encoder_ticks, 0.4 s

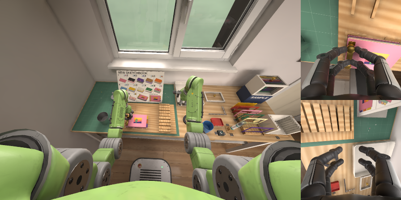R joints 4 -5 55 65 140 125 134, 574 -215 188, 25 4 -97, 97 -1 25, 39, tips 19 -28 147, 18 28 147, -18 28 147, -18 -28 147. L joints 2 -3 33 73 126 142 -141, 462 205 70, -13 -2 -99, 11 -99 1, 16, tips 19 16 146, 18 -16 146, -18 -6 143, -18 5 143. Torso joints 778. Base. Head 2 55. Camera 106 3 834, 58 2 -82, 4 -100 0
2091,1987,2678,2786,3638,3467,3573,39,19,-28,147,18,28,147,-18,28,147,-18,-28,147,2070,2013,2425,2873,3478,3664,449,16,19,16,146,18,-16,146,-18,-6,143,-18,5,143,778,0,0,2048,2075,2670

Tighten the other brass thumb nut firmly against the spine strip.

2091,1987,2678,2786,3638,3467,3573,39,19,-28,147,18,28,147,-18,27,147,-18,-28,147,2060,2000,2455,2848,3462,3650,301,1,18,-1,139,19,9,134,-18,8,136,-18,-9,136,778,0,0,2048,2076,2670
